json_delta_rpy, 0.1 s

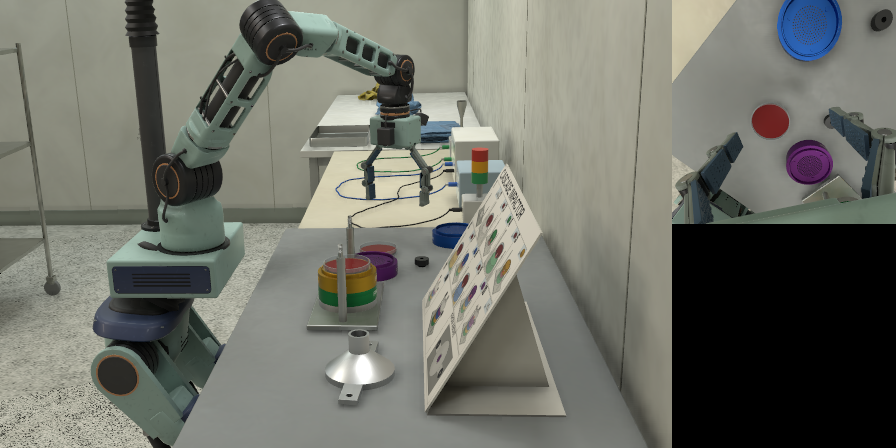R 447 170 983, 1 0 -100, 88 -48 1, 123. Base. Camera 501 -1590 1442, -10 95 -28, 99 10 -4

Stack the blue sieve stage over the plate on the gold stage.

{"arm": {"position": {"x": 7.0, "y": 3.4, "z": 0.1}}}
